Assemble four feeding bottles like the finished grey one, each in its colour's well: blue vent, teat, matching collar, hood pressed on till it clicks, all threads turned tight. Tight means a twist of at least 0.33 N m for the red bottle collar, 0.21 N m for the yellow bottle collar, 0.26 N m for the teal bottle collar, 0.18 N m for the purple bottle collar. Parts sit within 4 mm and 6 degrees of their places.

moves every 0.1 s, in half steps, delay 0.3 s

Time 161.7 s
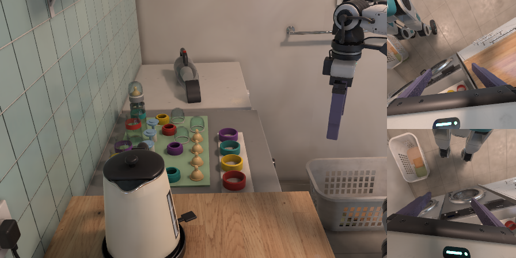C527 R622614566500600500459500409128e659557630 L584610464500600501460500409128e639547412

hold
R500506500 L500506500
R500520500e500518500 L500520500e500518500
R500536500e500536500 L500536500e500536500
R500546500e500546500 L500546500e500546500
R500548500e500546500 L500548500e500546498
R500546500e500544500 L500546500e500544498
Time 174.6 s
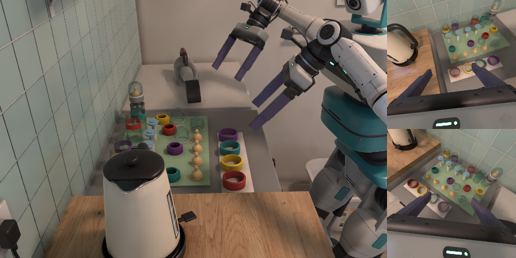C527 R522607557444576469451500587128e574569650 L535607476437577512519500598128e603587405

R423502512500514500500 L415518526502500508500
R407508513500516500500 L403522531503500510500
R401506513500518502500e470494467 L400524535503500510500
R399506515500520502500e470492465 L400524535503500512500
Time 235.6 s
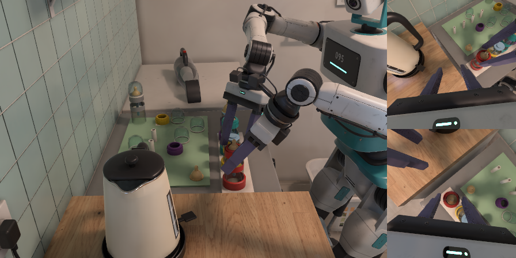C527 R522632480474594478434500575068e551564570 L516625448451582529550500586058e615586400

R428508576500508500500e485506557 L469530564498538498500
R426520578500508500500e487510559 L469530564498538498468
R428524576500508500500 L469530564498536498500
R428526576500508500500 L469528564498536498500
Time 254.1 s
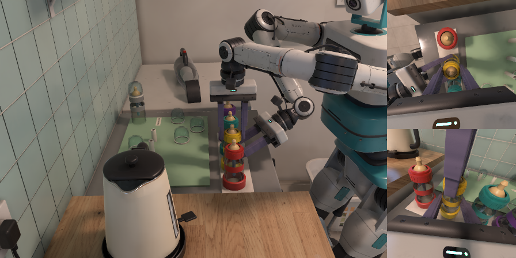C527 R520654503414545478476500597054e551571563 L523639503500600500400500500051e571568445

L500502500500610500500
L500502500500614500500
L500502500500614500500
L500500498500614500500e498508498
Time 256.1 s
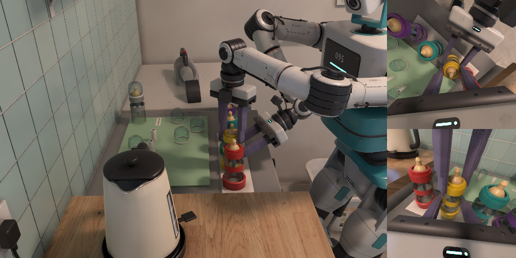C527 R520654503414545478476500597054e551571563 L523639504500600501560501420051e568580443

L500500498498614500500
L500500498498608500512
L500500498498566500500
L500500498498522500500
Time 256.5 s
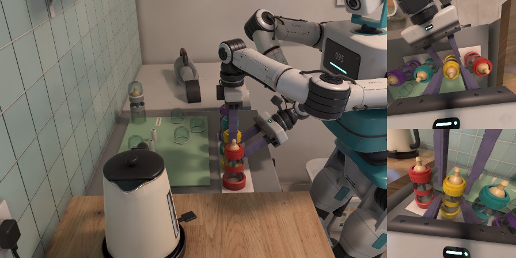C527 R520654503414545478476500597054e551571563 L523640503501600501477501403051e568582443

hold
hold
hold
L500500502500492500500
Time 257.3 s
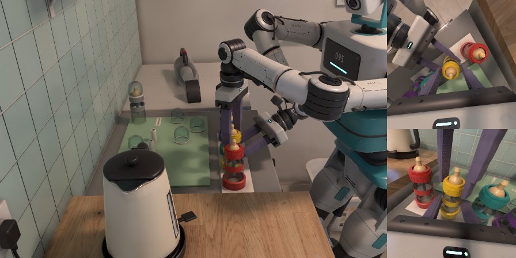C527 R520654503414545478476500597054e551571563 L523640503501600500463500407063e568582444

L500500500500388500500
L500500500500388500500
L500500500500388500500
L500500500500388500500
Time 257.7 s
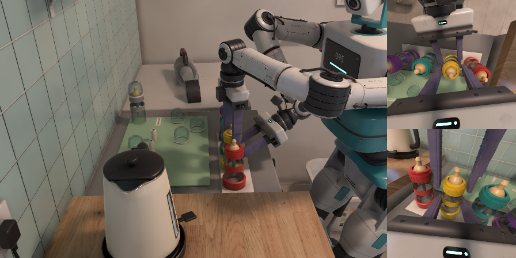C527 R520654503414545478476500597054e551571563 L523640503500600500545500411063e568580444

L500500500500388500500
L500500500500388500500
L500500502500388500500
L500500502500388500500e502484502
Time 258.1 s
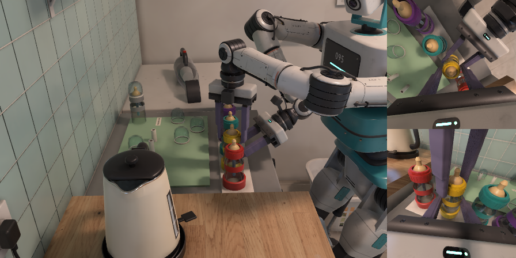C527 R520654503414545478476500597054e551571563 L523640503500600500597500475063e568579443

L500500500500388500500
L500498500500386500500
L500500500500386500500
L500500500500388500500
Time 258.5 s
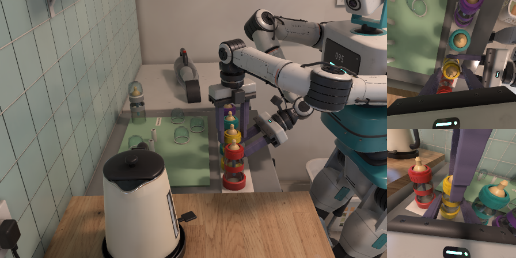C527 R520654503414545478476500597054e551571563 L523640503500600500582500557063e569576444

L500500500500388500500
L500500500500388500500
L500500502500388500500
L500500500498396500480
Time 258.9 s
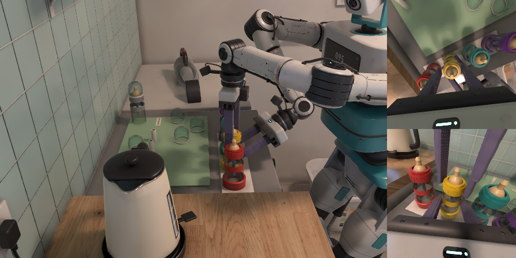C527 R520654503414545478476500597054e551571563 L523640503500600500511500599063e569575444

L500500500498436500500
L500500500500478500500
hold
L502500500500508500500
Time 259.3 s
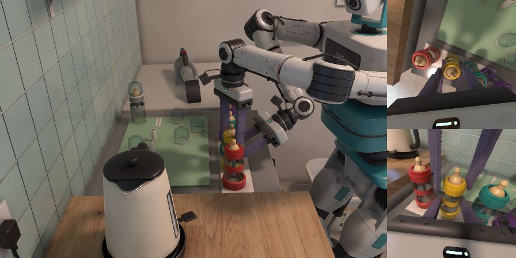C527 R520654503414545478476500597054e551571563 L523640503500600500446500584062e570573444

L502500500500548500500
L500500500500592498500e500502500
L500500500500612498500
L502500500500614500500
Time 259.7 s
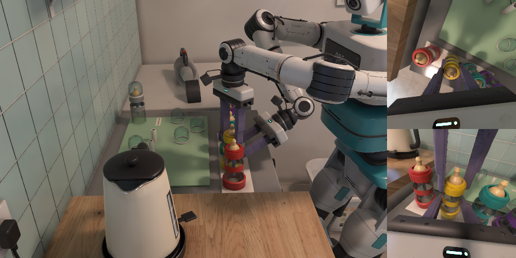C527 R520654503413545478476500597054e551571563 L523640503500600500456500590052e570573444

L502500498500614500500
L502500498500616498500
L500500498500616498500
L500500498498614498500
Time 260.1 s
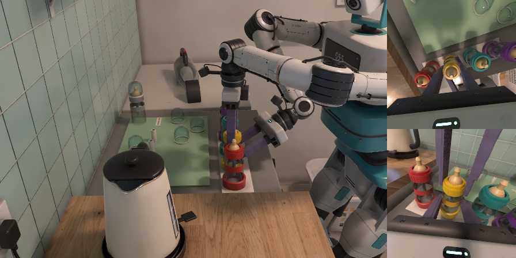C527 R520654503414545478476500597054e551570563 L523640504499600500539500592052e569575444

L500500498498614500500
L500500498500614500500
L500500498500614498500
L500500498498616498500
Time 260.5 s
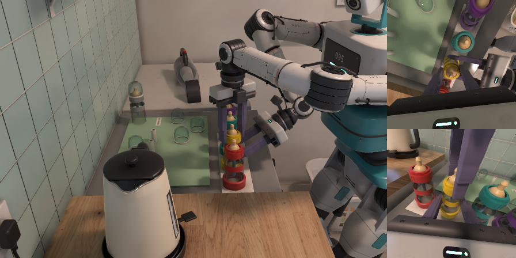C527 R520654503414546478476500597054e551570563 L523640504500600500596500529052e569578443

L500500498498616500500
L500500498498614500500
L500500498498614500500
L500500498498614500500e498498504
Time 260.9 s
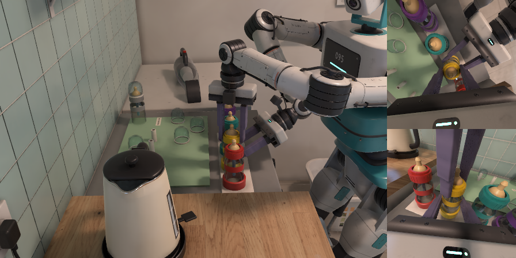C527 R520654503414546478476500597054e551570564 L523640504500600501589500455052e568580443

R500500502 L500500498498610500500
L500500498498602500500
L500500498498586500500
L500500498498570500500
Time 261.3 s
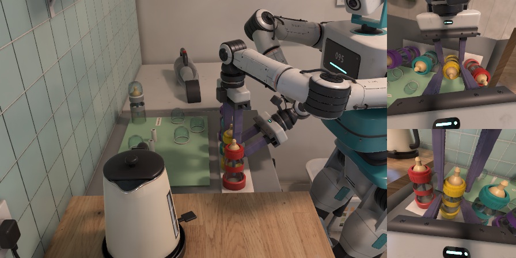C527 R520654503414546478476500597054e551571564 L523640504500600501514501401052e568581443

L500500498498542500500
hold
hold
hold
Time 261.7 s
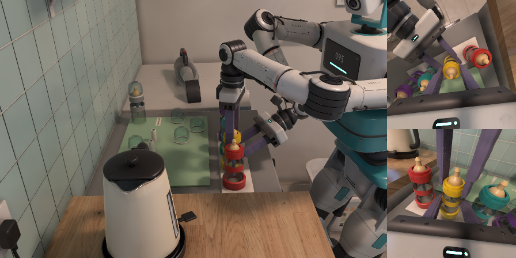C527 R520654503414545478476500597054e551570564 L523640504500600501463501407052e568582443

L500500498498514500500
L500500498498528500500
L500500498498520500500
hold
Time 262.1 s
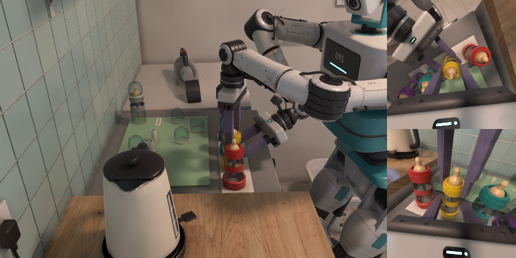C527 R520654503414545478476500597054e551571564 L523640504500600501461501408052e568582443

hold
R500500502500496500513 L500500498498504500515
hold
hold
L500500500498504500500
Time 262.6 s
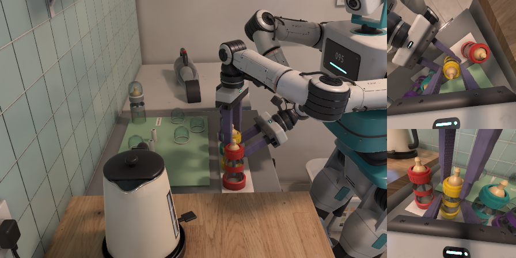C527 R520654503413545480477500597054e551571563 L523640503500600501452501412052e568582443

L500500502
Re489518515
Re477540529
Re476548535
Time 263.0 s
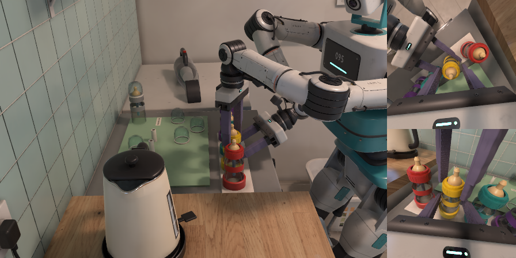C527 R520654503414545479476500597067e551571564 L523640503500600500450500413067e568582444

R500500500e480552533
R514498503e489542519 L500496500500488500500
R532496508e498520500 L500488500500468500500
R560494501500498500500 L500478500500442500500
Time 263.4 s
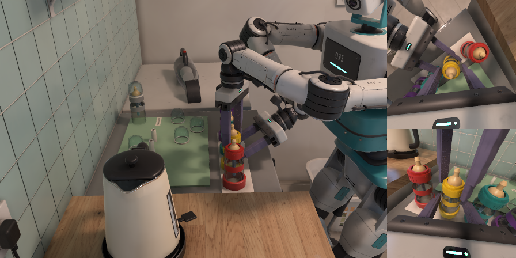C527 R520654503414546479476500597067e546580570 L523641503500600500450500413067e568582444

R585494488e519494443 L500472500500418500500
R578494458502496498500e530488426 L500468500500402500500
R546496424502496498500e532498428 L502464500500396500500
R502502416502496496500 L500464500500394500500
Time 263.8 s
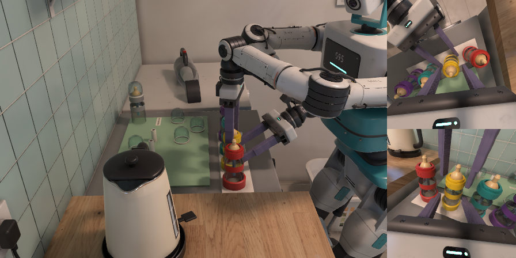C527 R532653503414546478475500597067e548582566 L523636503500600500490500401067e568580444

R464504426500494496500e503514490 L498464500500392500500
R445504447 L500468496500392500500
R440504465 L499470490500394500500e510472496
R445504477 L499478478500394500500e511474487
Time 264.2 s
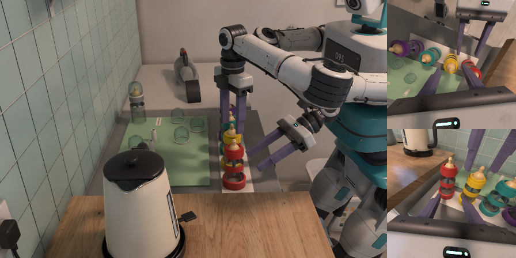C527 R535653486416548475472499596067e552583555 L523628503500600500565500424067e569574445

R453506484 L498492470500392500500e513484479
R465504490 L498500464500392500500
R476502493 L498500464500394500500
R486502497 L500498464500394500500
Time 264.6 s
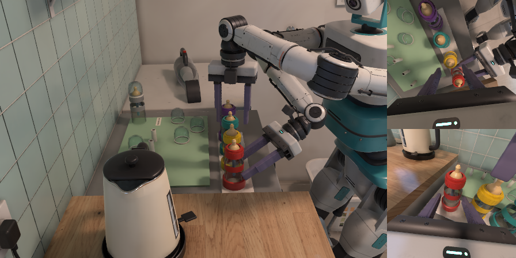C527 R523654480416548475471500596067e551584556 L523624499500600500600500495067e571569443

L500500464500394500500
L498500464500394500500
L498500464500392500500
L498500466500392500500e517486481
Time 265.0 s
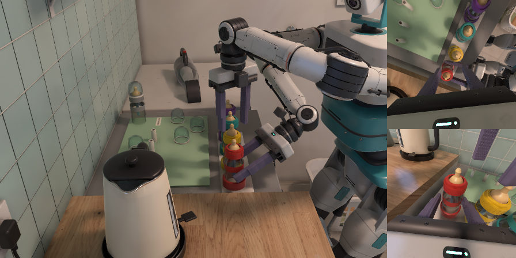C527 R520654479416548474471500596067e551585557 L523624492500600500579500561067e573568439

L498502464500394500500e517486483
L498510470500394500500e513492485
L499520478498394500500
L499530488498394500500
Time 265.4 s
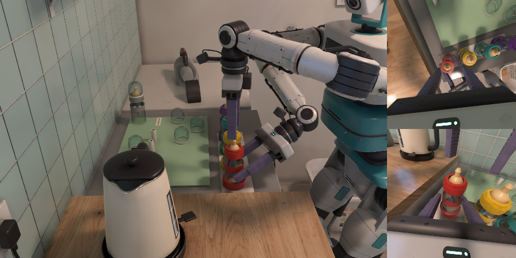C527 R520654479416548474471500596067e551585557 L522624483500600500500500600067e578566433

R500500500 L500534496500392500500
L500534500500392500500
L502536500500394500500
L502534500500404500500
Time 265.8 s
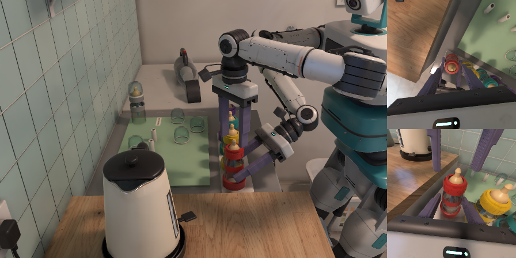C527 R520654480416548474471500596067e551585557 L522630480500600500427500568067e579566431

L500528500500418500500e500494502
L500520500500436500500
L500512502500456500500
L500506500500476500500
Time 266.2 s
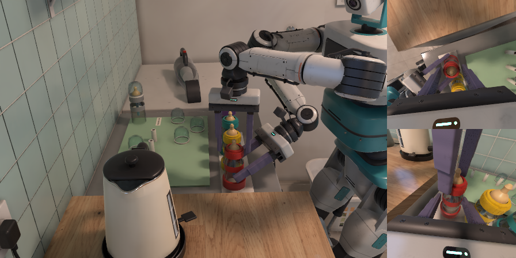C527 R520654479416548474471500596067e551585557 L522636480500600500400500510067e579566431

L500502500
hold
hold
R498500504 L500500502
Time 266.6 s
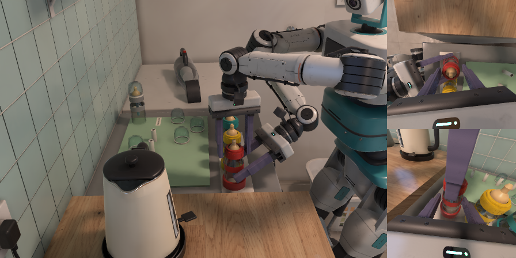C527 R520654479416548474471500596067e551585557 L522639480500600500402500481067e579565431

R498500506500500498479 L502500504500500500477
hold
hold
hold
hold
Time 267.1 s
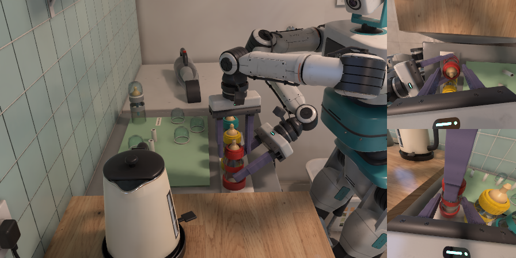C527 R519654480417549474471500596067e550584558 L523639481500600500402500481067e579565431

hold
L500500500500508500500
L500500500500548500500
L500500500500592500500
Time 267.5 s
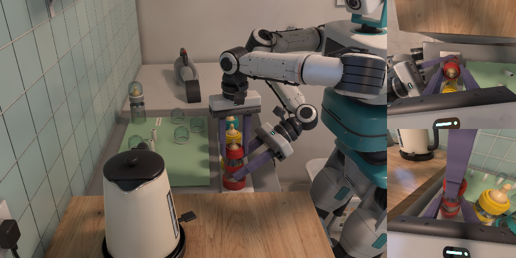C527 R520654480417549474471500596055e551584558 L523639481500600500402500481052e579565431

L500500500500612500500
R498500502502500500500 L500500500500614500500
L502500500500614500500
L502500500500616500500
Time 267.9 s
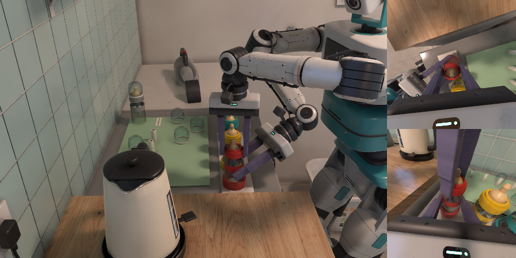C527 R520654480416548474471500596055e551585558 L522639481500600500404500527052e579567431

L502500500500616500500
L502500500500614500500e498506500
L502502498500614500500
L502500498500616500500
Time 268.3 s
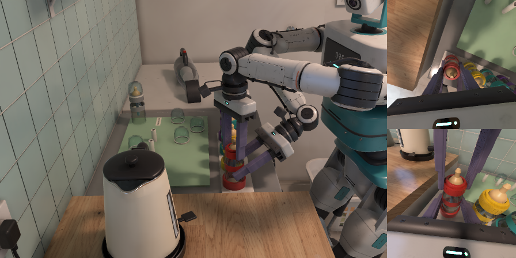C527 R520654480416548474470499595055e551584558 L522639481500600500469500595052e578572430

L502500496500616500500
L502500496500614500500
L502500496500614500500
L502502496498616500500
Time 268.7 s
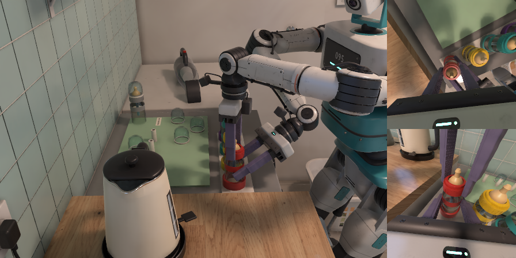C527 R520654480416548475470498595055e551584557 L522639481500600501544499590052e577573430

L500500496500616500500e500506498
L500500494500614500500
L500500494500614500500
L500500494500614500500
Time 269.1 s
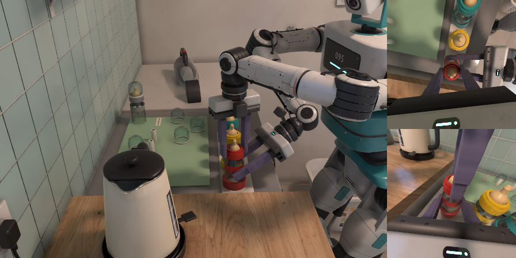C527 R520654480417549475470498595055e551584558 L523639481501600500599499513052e577576430

L498500494500614500500
L498500496500614500500e502502498
L498500496500614502500
L498500496500616502500
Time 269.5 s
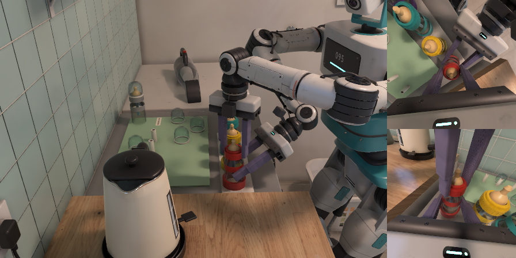C527 R519654480417549475470499595055e551584558 L523640481501600500574500433052e576579429

L496500496500616500500
L496500498500606500512
L498500498500566500500
hold
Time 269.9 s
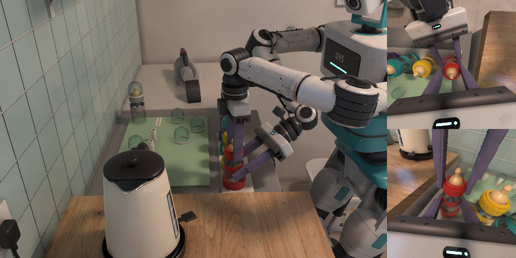C527 R519654480417549475470499595055e551584558 L523640481500600500507500400052e577579429

hold
L498500500
hold
L500500502500492500500
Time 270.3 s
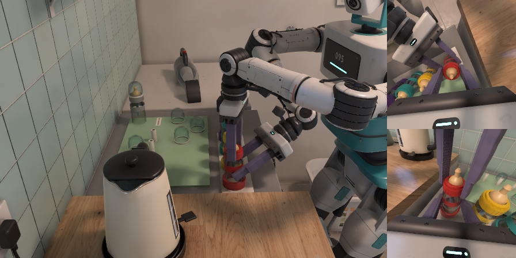C527 R519654480417549474470500595055e551584558 L523640481501600500467500406064e576581429

L500500500500454500500
L500500500500410500500
L500500500500390500500e502488500
L500500500498388500500
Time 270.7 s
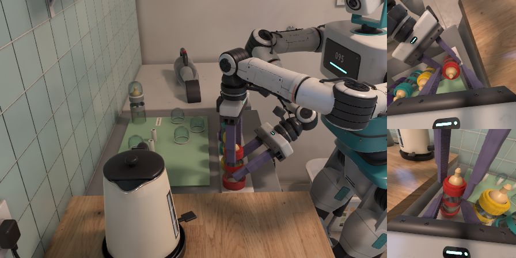C527 R519654480417549474470500595055e551584558 L523640481501600500482500402064e576580429

L500500500498388500500
L500500502500388500500
L500500500500388500500
L500500500500388500500e502490500
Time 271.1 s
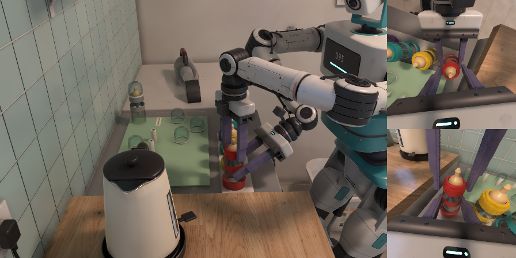C527 R519654480417549474470500595055e551584558 L522640481500600500561499421064e576578429

L500500500500388502500
L500500500500388502500
L500500500500388500500
L500500502500388500500e502488502
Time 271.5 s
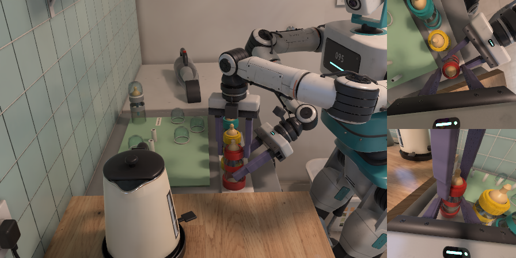C527 R519654480417549474470500595055e551584558 L522640481501600500599499483064e577577429

L500500502500386500500
L500500500500386500500
L500500500500388500500
L500500500500388500500e502482504
